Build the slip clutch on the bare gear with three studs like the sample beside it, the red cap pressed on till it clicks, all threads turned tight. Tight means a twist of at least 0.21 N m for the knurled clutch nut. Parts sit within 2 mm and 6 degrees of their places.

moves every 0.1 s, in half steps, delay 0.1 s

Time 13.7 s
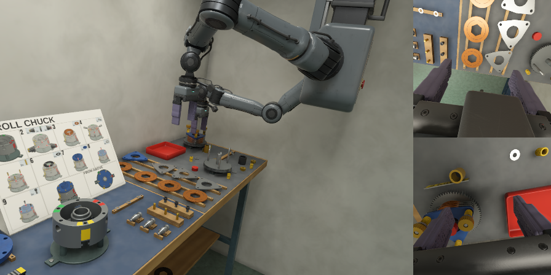C516 R502605622500600500453500412094e588562597 L487568510500600500547500588094e506475443

hold
R500496500 L500496500
R500486500e500486500 L500486500e500486500
R500472500e500470500 L500472500e500470500
R498460501e500460500 L498460501e500460500
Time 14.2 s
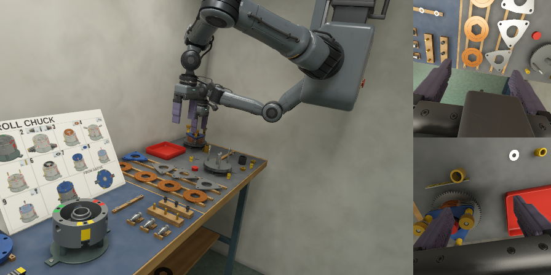C516 R502603622500600500453500412094e588561597 L487565510500600500547500588094e506474443

R500452500e500458500 L500450500e502456499
R500448500e498458501 L500448500e502456499
R500458500e500460500 L500458500e500460500
R500464500e500460500 L500464500e500462500
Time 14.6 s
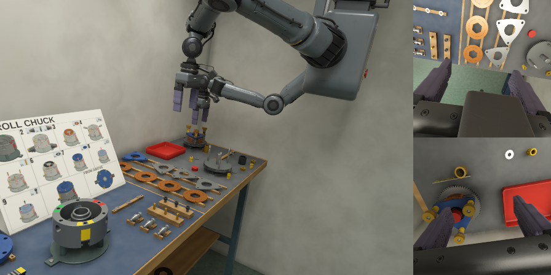C516 R501592622500600500453500412094e588551597 L487555510500600500547500588094e506464443

R502460499e500460500 L500460500e500460500
R500458500e500460500 L500458500e500458500
R500462500e500460500 L500460500e500460500
R500462500e500460500 L500462500e500460500
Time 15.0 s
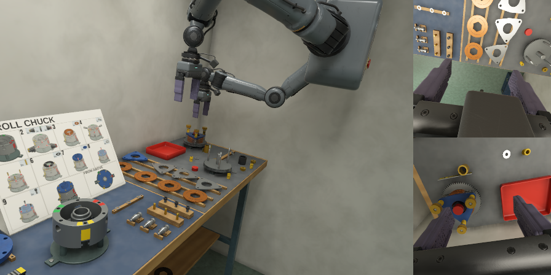C516 R502583622500600500453500412094e588543597 L487546510500600500547500588094e506455443

R500462500e500460500 L500462500e500462500
R500460500e500460500 L500462500e500460500
R500464500e500460500 L500464500e500460500
R500472500e502462499 L500472500e498464501
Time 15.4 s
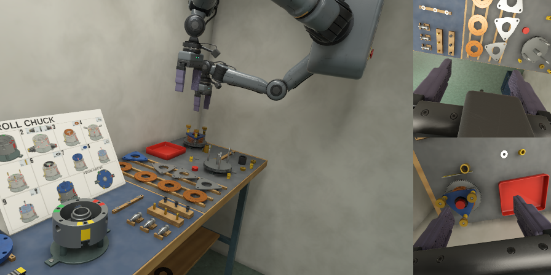C516 R502575622500600500453500412094e588534597 L487538510500600500547500588094e506446443

R501484502e502474499 L500486500e498478501
R500496500
hold
hold
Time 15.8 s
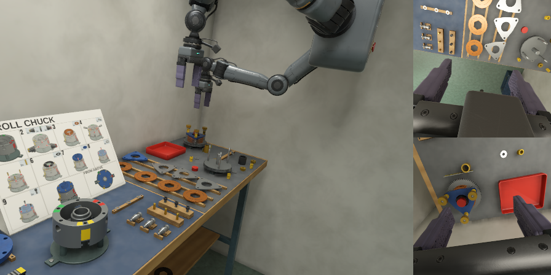C516 R502572622500600500453500412094e588528597 L487535510500600500547500588094e506441443

R500498500
hold
B498503500
B492511500
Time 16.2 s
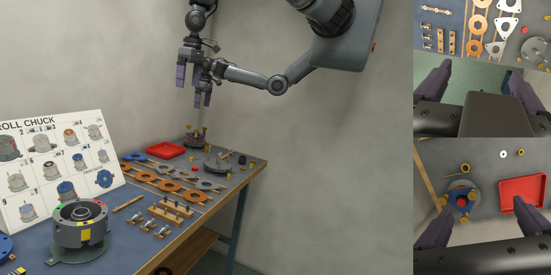C516 R502572622500600500453500412094e588528596 L487535510500600500547500588094e506441443

B484521500
B477531501
B471539501
B467545500
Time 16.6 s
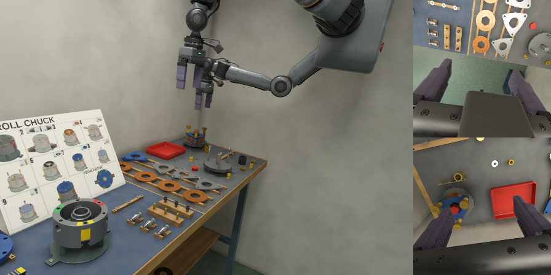C516 R503572609500600500453500412094e589528586 L489535497500600500547500588094e507441433

B464549500
B463550501
B464549501
B467545500
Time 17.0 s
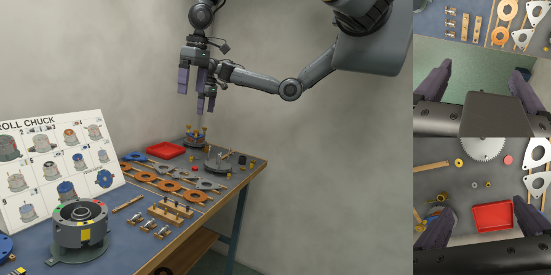C516 R507572582500600500453500411094e593528560 L493535470500600500547500588094e511441407

B471540500
B476532501
B482523501
B490513500
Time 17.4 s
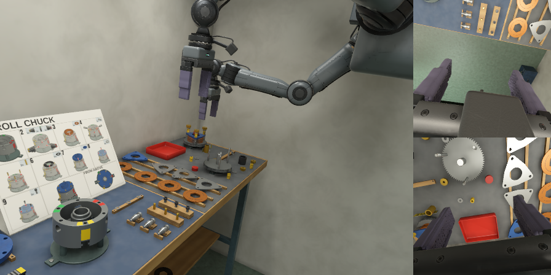C516 R510572561500600500454500411094e596528538 L496535449500600500547500589094e515441384

hold
hold
hold
hold
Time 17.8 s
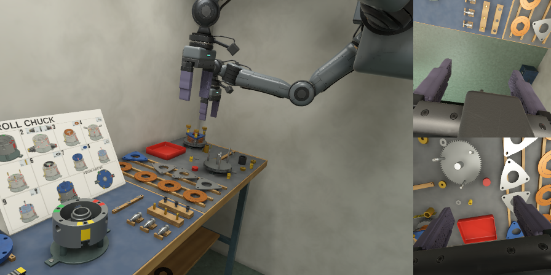C516 R511572559500600500453500411094e597528534 L497535447500600500547500588094e516441380

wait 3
R497498500501496502500
R493492498504486502500
R486488496505476503500
R479482494507466505500
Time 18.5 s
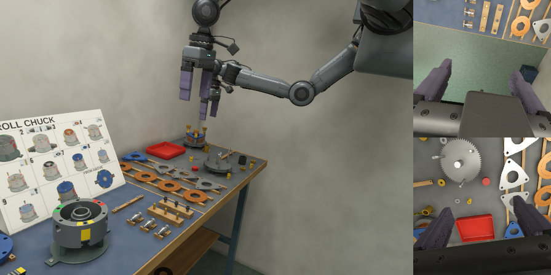C516 R510571559499600501458501409094e597528534 L497535447500600500547500588094e516441380

R475476492509454505500
R470470489514444504500
R466464484517434504500
R462460480519424505500
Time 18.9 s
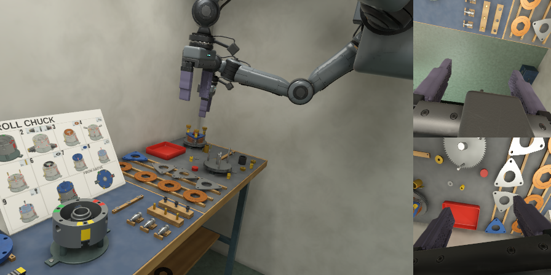C516 R505566557494600508490507401094e595526535 L497535447500600500547500588094e516441380

R459456482524416506500
R455454493530408508500
R455456509540400508500
R460462520548394507500
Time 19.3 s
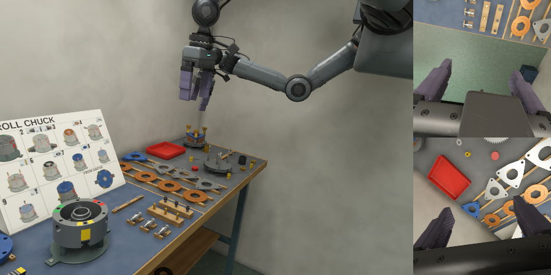C516 R495557554481596519550526418094e593524537 L497535447500600500547500588094e516441380

R470470523552386503500e515484571
R477476504554380499500e516476578
R466468466544394503500e502462568
R451458429527420511500e484450552
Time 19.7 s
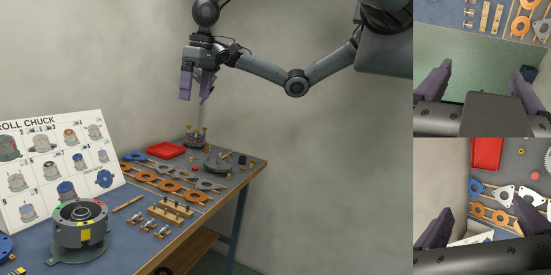C516 R488550557456585528589546499094e595520551 L497535447500600500547500588094e516441380

R451456413516438513500e474442540
R468470415511446507500e474438535
R487486422508450501500e477434535
R503504438509452495500e483434535
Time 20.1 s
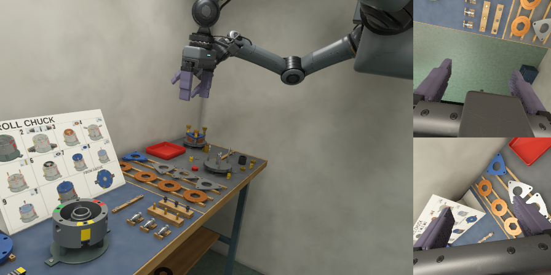C516 R479542540439578514572547551094e590507561 L497535447500600500547500588094e516441380

R521518456509454490500e486434533
R535528476510460484500e490436532
R547538497508466478500e492434530
R555540516507470474500e495432528
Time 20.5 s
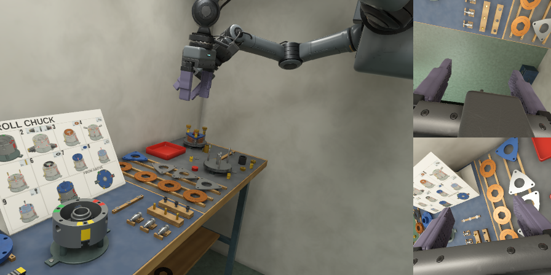C516 R484545530443582500553537577094e587493569 L497535447500600500547500588094e516441380

R562538534508476472500e498434525
R567536546507482471500e501438523
R570534556506486469500e505442522
R571526563506492469500e508448519
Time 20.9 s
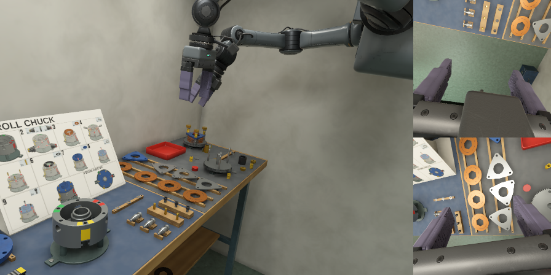C516 R497554536462592496543522588094e587479575 L497535447500600500547500588094e516441380

R571520566505496472500e510454518
R567514564504498473500e510458515
R561508561502500475500e509462511
R556502555503504479500e509468511
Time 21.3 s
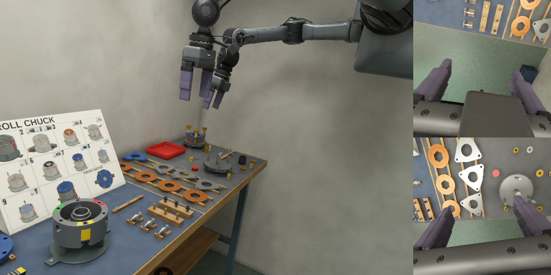C516 R513559551482598498542509590094e589469579 L497535447500600500547500588094e516442380

R550500547503504482500e506468508
R541500536500504484500e505476506
R530498530501504489500e505482506
R522498520501502492500e503486503
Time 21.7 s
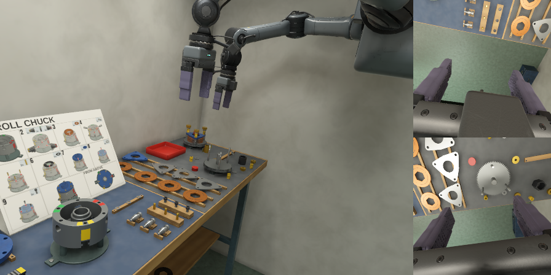C516 R523559561496600500546502589094e591462581 L497535447500600500547500588094e516441380

R510498509
hold
R501502502
hold
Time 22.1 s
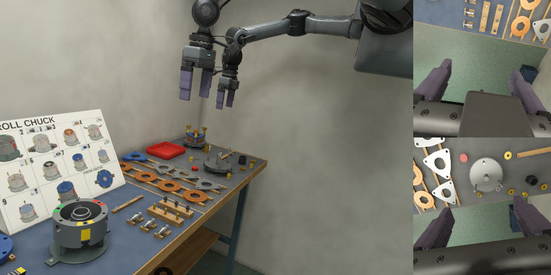C516 R527559564500600500546500589094e592460582 L497535447500600500547500588094e516441380

hold
B501499500
B505493500
B512484500
B519474499
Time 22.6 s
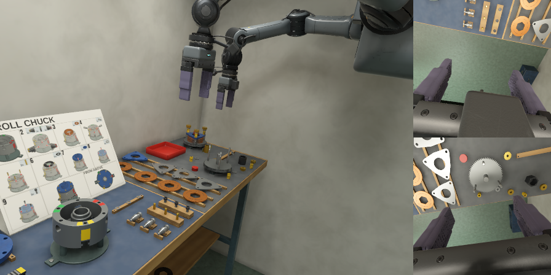C516 R526559565500600500546500589094e592460583 L496535448500600500547500588094e515441382

B526465499
B532458499
B536453499
B537451499
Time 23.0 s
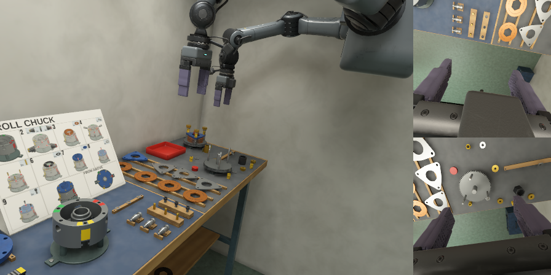C516 R524559583500600500547500588094e589460601 L494535466500600500547500588094e512441400

B537451499
B535453499
B532457499
B527464500
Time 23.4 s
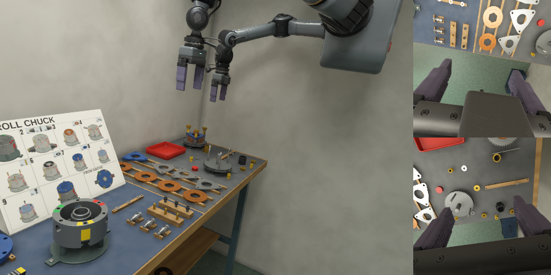C516 R520559611500600500547500588094e585460628 L489535494500600500547500588094e508441427

B521472500
B514482500
B506492500
hold
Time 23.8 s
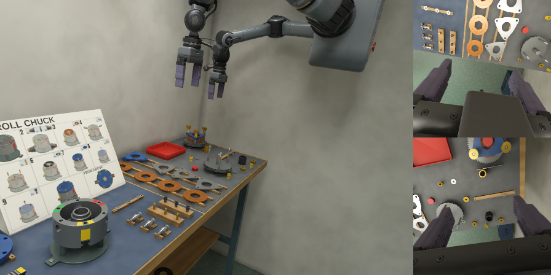C516 R517559627500600500547500588094e583460644 L487535510500600500547500588094e505441443

hold
hold
hold
hold
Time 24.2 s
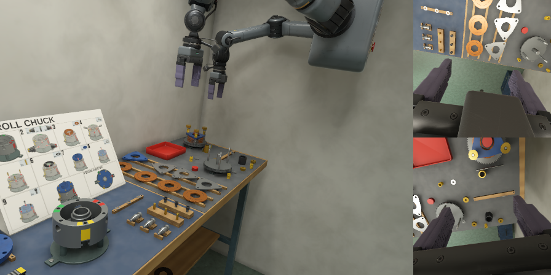C516 R517559627500600500547500588094e583460644 L487535510500600500547500588094e505441443

R500506500 L500506500
R500516500e500518500 L500518500e500516500
R500530500e500532500 L500530500e500532500
R502544499e500540500 L502542499e500542500
R500550500e499546498 L500550500e498546501
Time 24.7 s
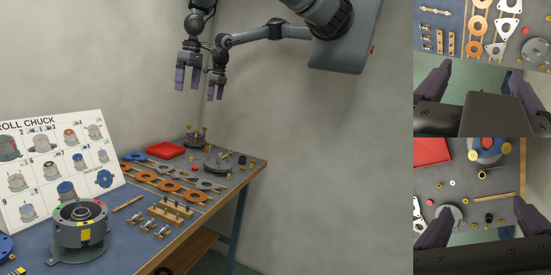C516 R517563627500600500547500588094e583464644 L487539510500600500547500588094e505445444

R500546500e500544500 L500548500e498544501
R500540500e500540500 L500540500e500540500
R500538500e500538500 L500536500e500538500
R500536500e500536500 L500534500e500536500
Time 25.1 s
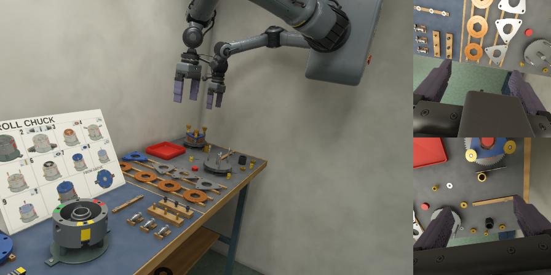C516 R517573627500600500547500588094e582474644 L487549510500600500547500588094e505455444

R500536500e500536500 L500536500e500536500
R500536500e500536500 L500538500e500536500
R500534500e500536500 L500534500e500536500
R498532501e500534500 L500532500e500534500
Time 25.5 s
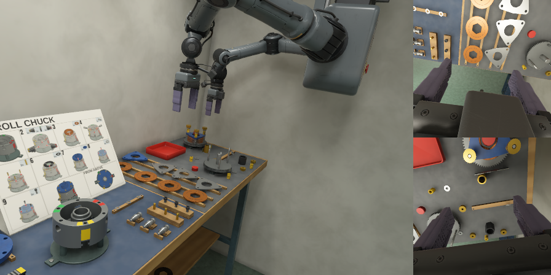C516 R517581627500600500547500588094e582482644 L487557510500600500547500588094e505463444

R500532500e500532500 L500532500e500532500
R500532500e500530500 L500532500e500532500
R500532500e500532500 L500532500e500532500
R500528500e501530502 L500528500e502530499
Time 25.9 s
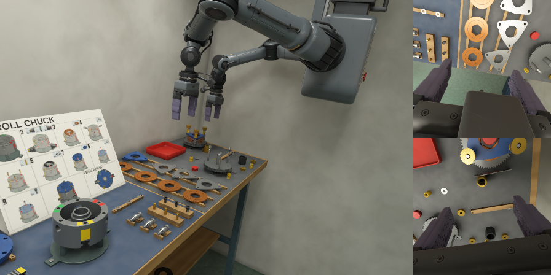C516 R517589627500600500547500588094e582489644 L487564510500600500547500588094e505470444

R500516500e503522503 L500516500e504524499
hold
hold
hold
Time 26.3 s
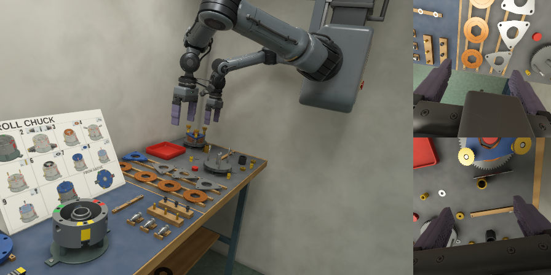C516 R517593627500600500547500588094e583494644 L487568510500600500547500588094e505475443

hold
hold
R502518499
R503538497
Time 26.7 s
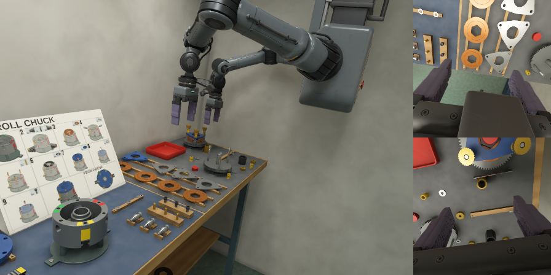C516 R517592627500600500547500588094e583494644 L487568510500600500547500588094e505475443

R505564496
R504582499
R502594499
R500590500500500500460
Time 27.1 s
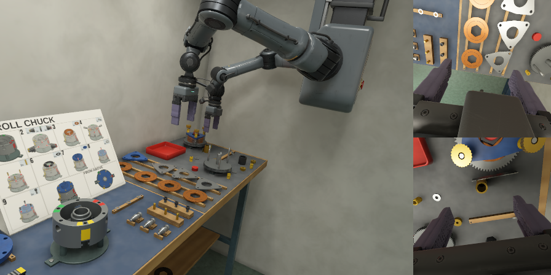C516 R518605627500600500547500588094e581501643 L487568510500600500547500588094e505475443

R500570500500500500460
R500544500500500500460
R500522500
R500506500501500502460
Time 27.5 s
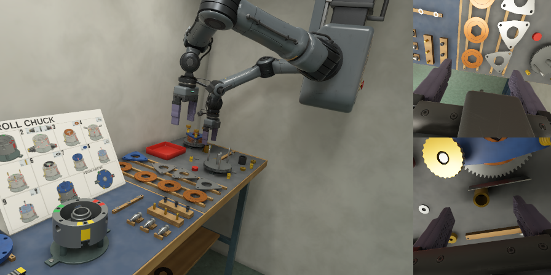C516 R518621627501600500547500588087e579511639 L487568510500600500547500588094e505475443

R500500500501500502467
hold
hold
hold
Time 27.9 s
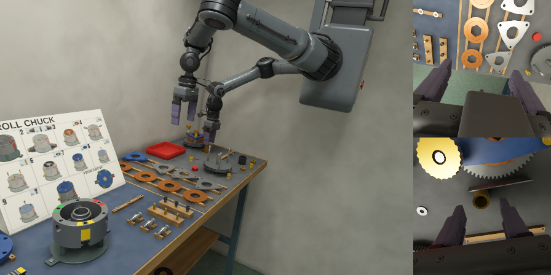C516 R518622627500600500547500588054e579512639 L487568510500600500547500588094e505475443

hold
hold
R498514501
R497530503
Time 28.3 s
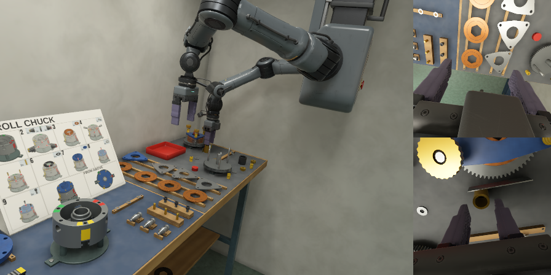C516 R518622627500600500547500588040e579512639 L487568510500600500547500588094e505475443

R497536500
R500534500500500500481
R500520500
hold
